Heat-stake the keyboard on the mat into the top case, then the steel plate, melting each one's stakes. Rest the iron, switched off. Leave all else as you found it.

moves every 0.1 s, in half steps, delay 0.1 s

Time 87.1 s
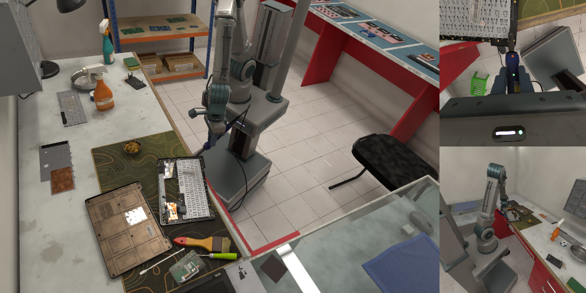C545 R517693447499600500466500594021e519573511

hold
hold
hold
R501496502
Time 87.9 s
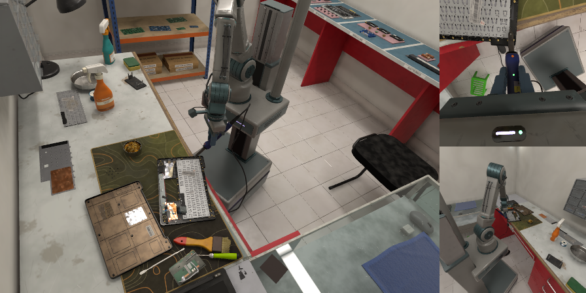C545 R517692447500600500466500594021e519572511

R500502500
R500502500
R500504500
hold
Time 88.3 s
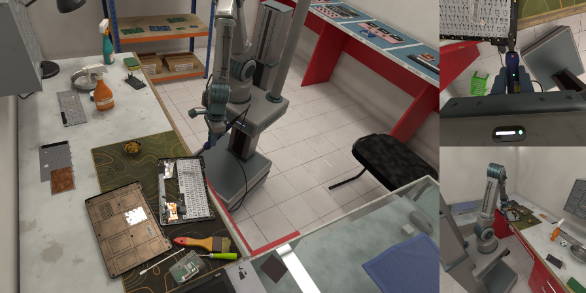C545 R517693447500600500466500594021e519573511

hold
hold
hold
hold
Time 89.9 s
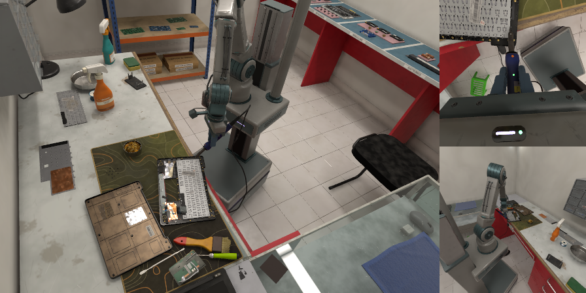C545 R517694447499600499466500594021e519573511

hold
hold
hold
R500496500
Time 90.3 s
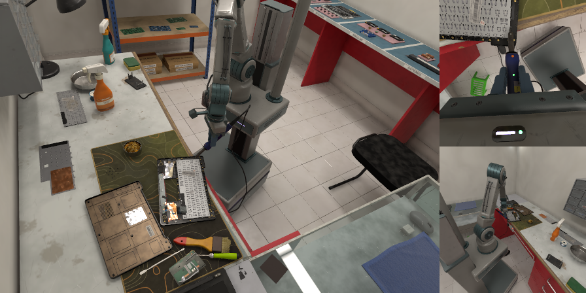C545 R517694447499600499466500594021e519573511

R504492502
R521492503
R539496507
R531500503
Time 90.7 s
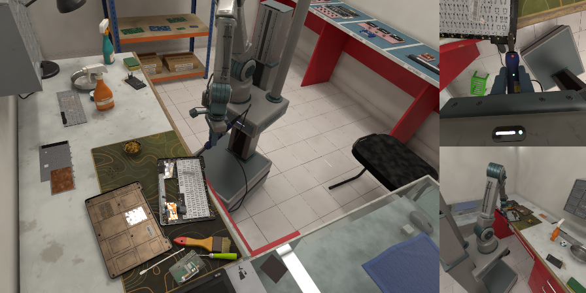C545 R519693447500600500466500594021e520572511

R511504501
R500504500
R500504500
hold
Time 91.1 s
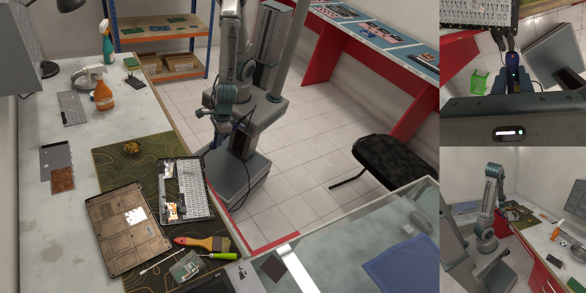C545 R523693447500600500466500594021e522572511

hold
hold
hold
hold
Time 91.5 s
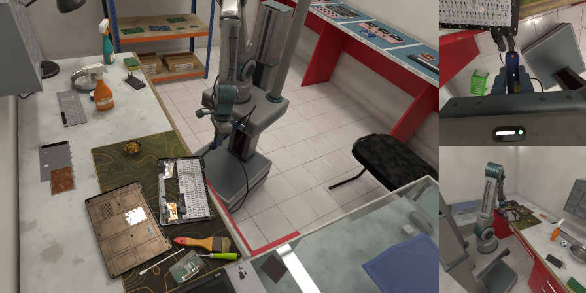C545 R523693448499600500466500594021e522572511

hold
hold
hold
hold
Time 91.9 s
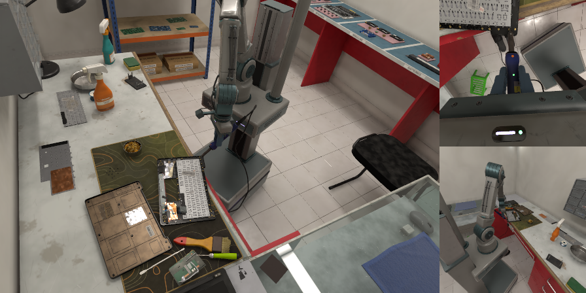C545 R523693448500600500466500594021e522572511

hold
hold
hold
hold
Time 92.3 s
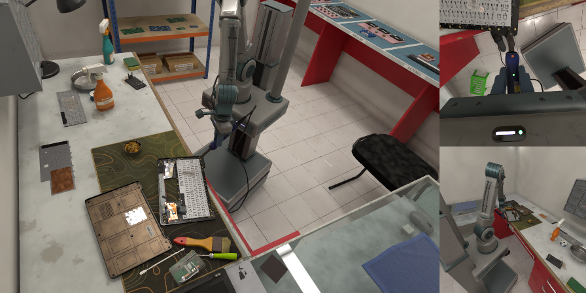C545 R523693447500600500466500594021e522572511

hold
hold
hold
R500502500
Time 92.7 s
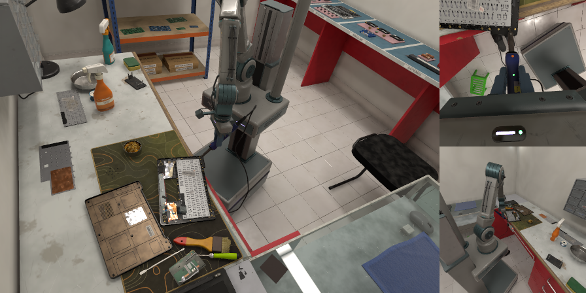C545 R523693447500600500466500594021e522572511

hold
hold
hold
hold
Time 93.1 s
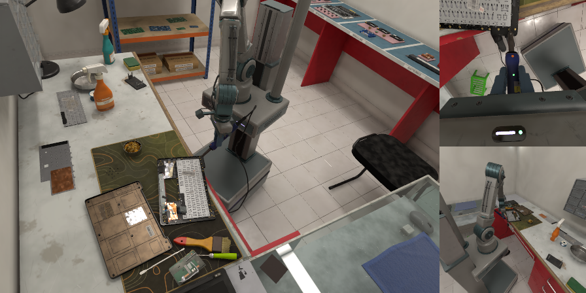C545 R523694447499600500466500594021e522572511

hold
R501500502
R501496502
R502492499
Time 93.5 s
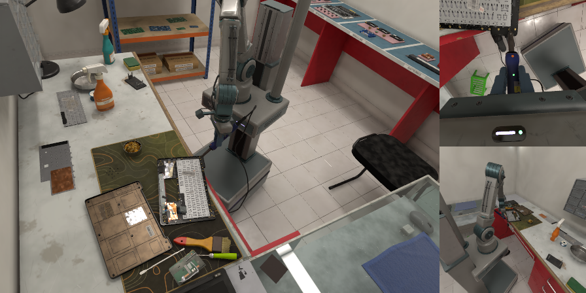C545 R523694448499600500466500594021e522572511

R503492485
R504496473
R503502479
R502504493
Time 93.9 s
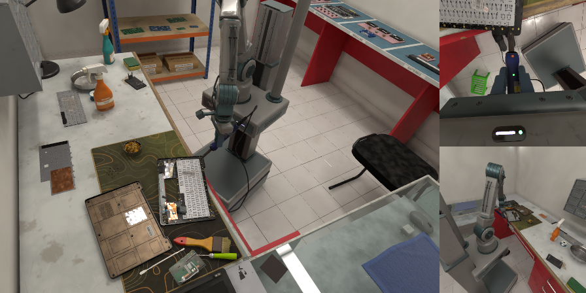C545 R523692445500600500466500594021e521573509

R500502500
R500502500
hold
hold
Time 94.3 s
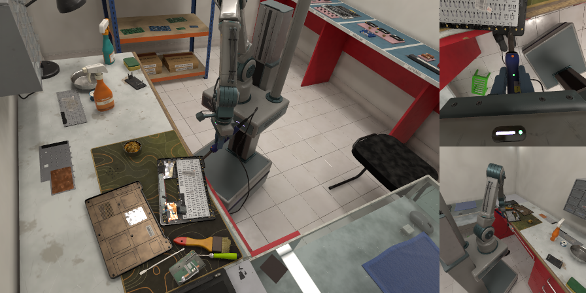C545 R524693444500600500466500594021e521573508

hold
hold
hold
hold
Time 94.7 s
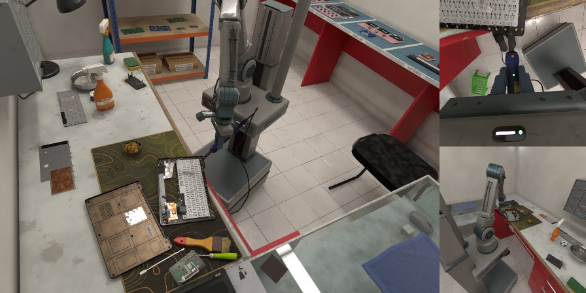C545 R524693444500600500466500594021e521573508

hold
R500502500
hold
hold
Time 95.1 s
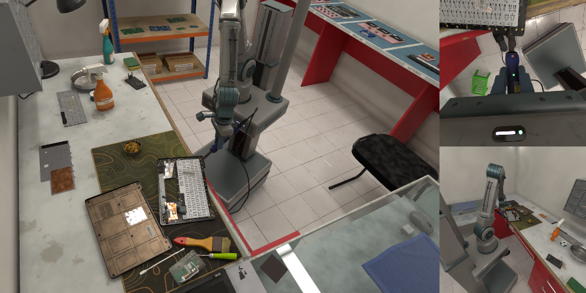C545 R524693444499600500466500594021e521573508

hold
hold
hold
hold
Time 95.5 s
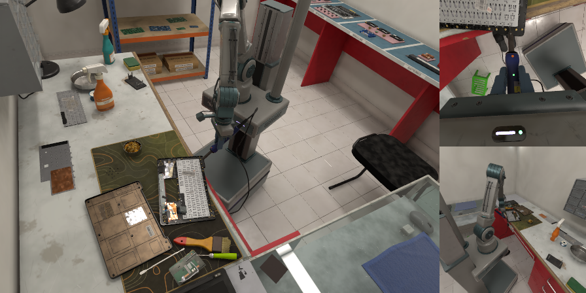C545 R524694444499600500466500594021e521573508

hold
hold
hold
hold
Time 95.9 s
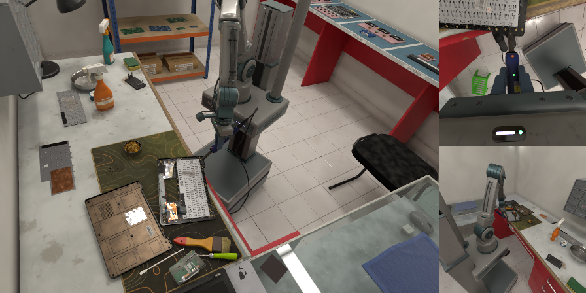C545 R524694444500600500466500594021e521573508

hold
hold
hold
hold
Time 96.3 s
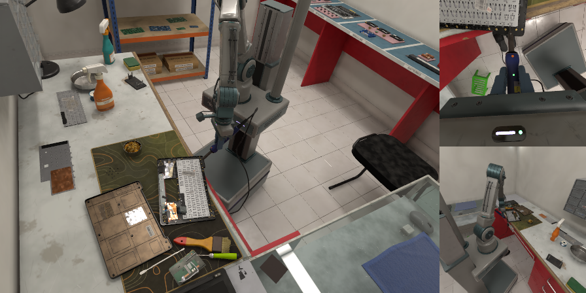C545 R524694444500600500466500594021e521573508

hold
R500496500
R500492497
R503492485
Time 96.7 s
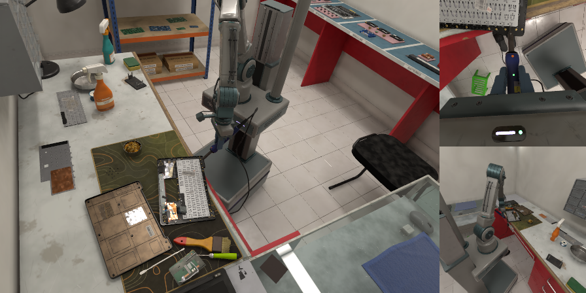C545 R524693444500600500466500594021e521573508

R505496475
R505502481
R502504493
hold
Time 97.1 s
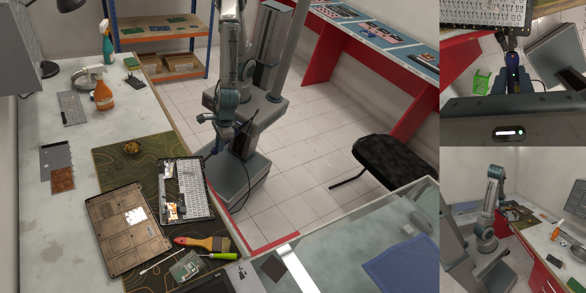C545 R524693440500600500466500594021e520574506

R500502500
R500502500
hold
hold
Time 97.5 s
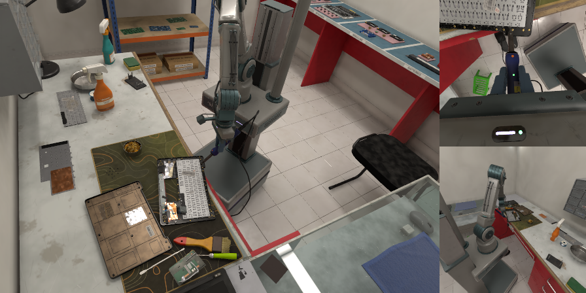C545 R525693440499600500466500594021e521575506

hold
hold
hold
hold
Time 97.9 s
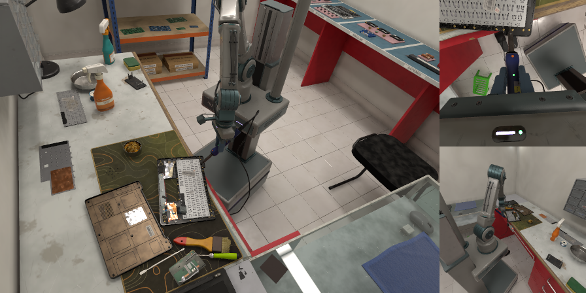C545 R525693440499600500466500594021e520575506

hold
hold
hold
hold
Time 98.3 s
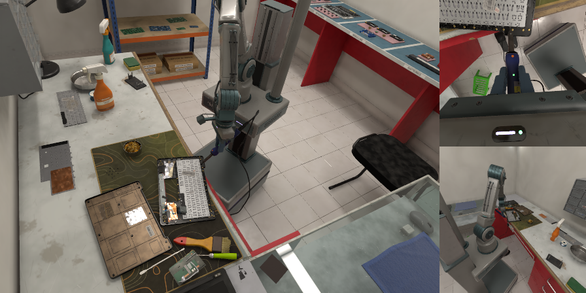C545 R525693440500600500466500594021e520575506

hold
hold
R500502500
hold
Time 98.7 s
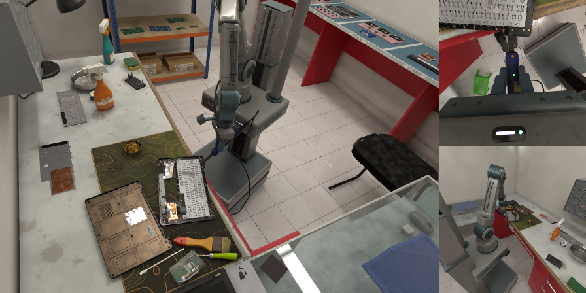C545 R525694440500600500466500594021e520575505

hold
hold
hold
hold
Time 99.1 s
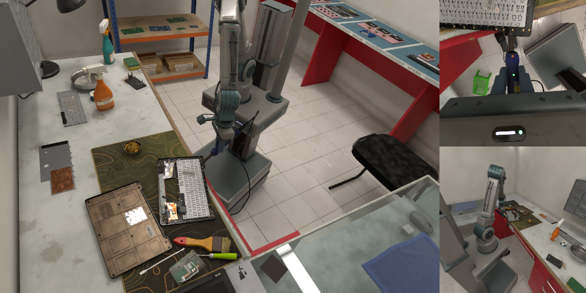C545 R525694440499600500466500594021e520575505

hold
hold
hold
hold
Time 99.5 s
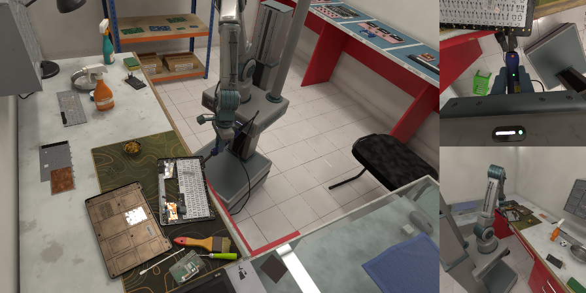C545 R525694440499600500466500594021e520575505

hold
hold
R500496500
R502492499
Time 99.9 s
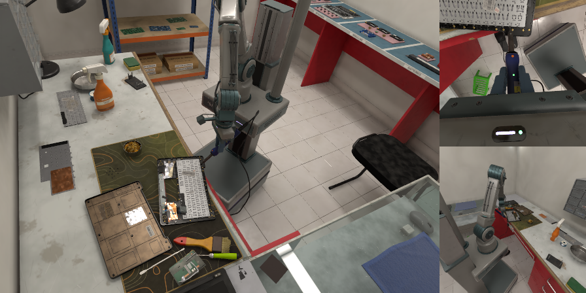C545 R525694440499600500466500594021e520575505

R504492486
R505496475
R503500479
R501502492
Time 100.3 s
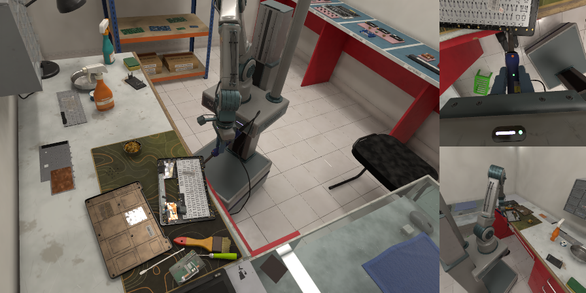C545 R525693436500600500466500594021e520576503

R500502500
R500504500
hold
hold
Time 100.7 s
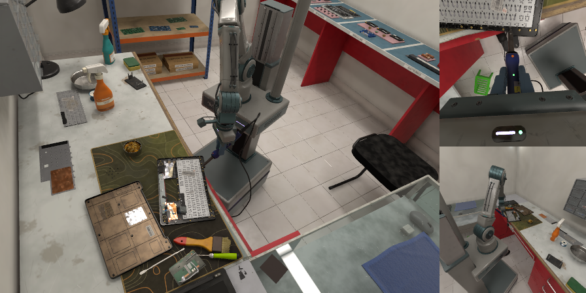C545 R525693436499600500466500594021e520576503

hold
hold
hold
hold
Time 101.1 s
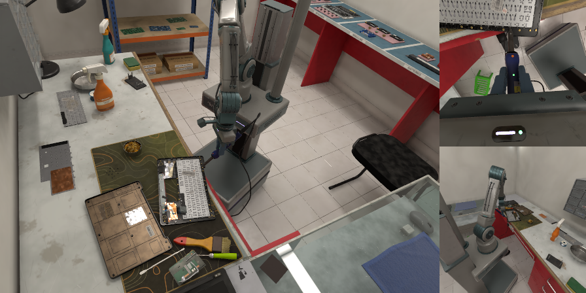C545 R525693436500600500466500594021e520576503

hold
hold
hold
hold
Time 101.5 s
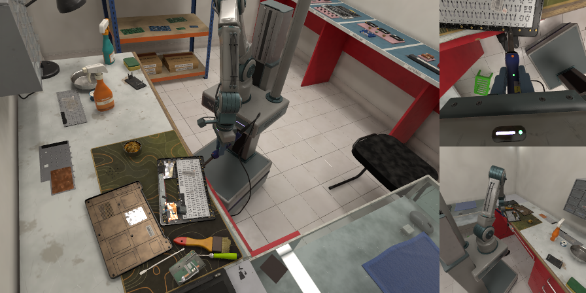C545 R525694436500600500466500594021e520576503

hold
hold
hold
R500502500
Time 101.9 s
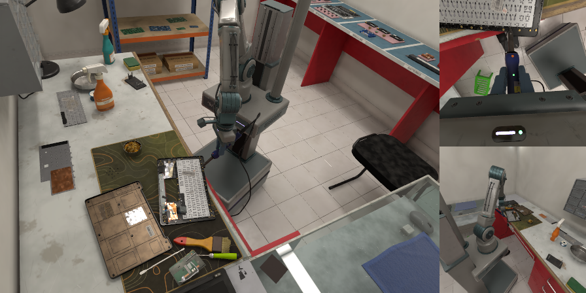C545 R525694436500600500466500594021e520576503

hold
R501502502
hold
hold
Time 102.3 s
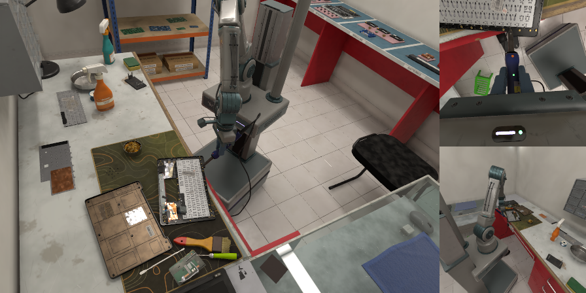C545 R525694436499600500466500594021e520576503

R500500500
hold
hold
hold
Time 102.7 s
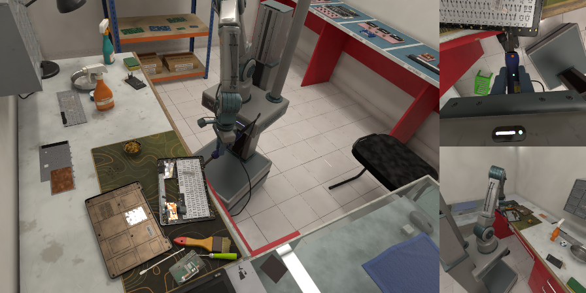C545 R525694436499600500466500594021e520576503

hold
hold
hold
hold
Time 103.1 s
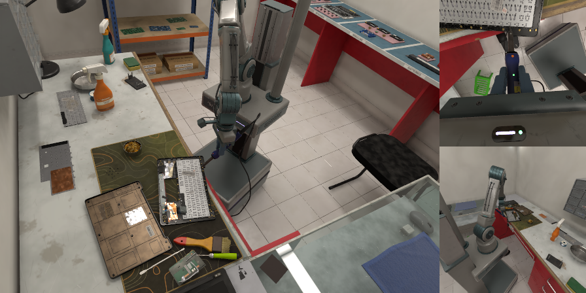C545 R525694436500600500466500594021e520576503

hold
R500496500
R500492497
R503492485
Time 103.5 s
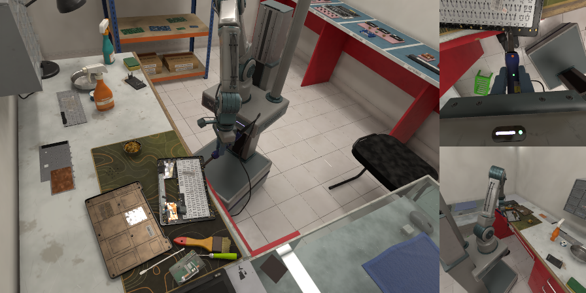C545 R525694436500600500466500594021e520576503

R507496474
R505502481
R502502493
R500502500
